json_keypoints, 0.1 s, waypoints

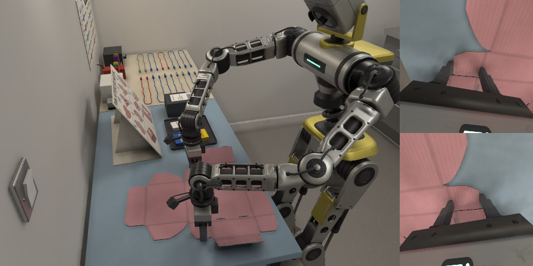R 505 -76 14, 1 6 -100, -10 -99 -6, 60. L 554 203 14, -2 -5 -100, -26 -96 5, 60. Base. Camera 744 889 789, -23 -82 -52, -96 29 -3
{"right": {"points": [504.5, -82.6, 134.2, 509.2, -36.1, 16.7, 501.6, -115.7, 12.1]}, "left": {"points": [556.0, 209.0, 134.0, 543.7, 164.1, 16.4, 564.4, 241.5, 12.0]}, "base": [0.0, 0.0, 0.000]}

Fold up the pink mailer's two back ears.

{"right": {"points": [505.2, -80.1, 134.0, 510.0, -33.3, 16.6, 502.4, -112.8, 11.9]}, "left": {"points": [555.9, 206.5, 134.0, 543.5, 160.9, 16.6, 564.4, 238.0, 11.8]}, "base": [-0.5, -0.1, 0.000]}
